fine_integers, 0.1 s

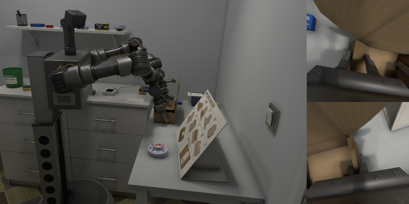R 615 -78 23, 40 -8 -91, -19 -98 0, 9. L 658 134 56, 39 -23 -89, -19 -97 16, 43. Base. Camera 415 -1416 628, 8 94 -34, 100 -7 4
61492,-7796,2262,30155,-2898,6428,944,65753,13356,5615,28664,-2187,6201,4317,0,0,0

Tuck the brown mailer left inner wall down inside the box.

61616,-7713,1944,30047,-2861,6776,687,65894,13461,4212,30008,-2791,6642,3017,6,0,-1
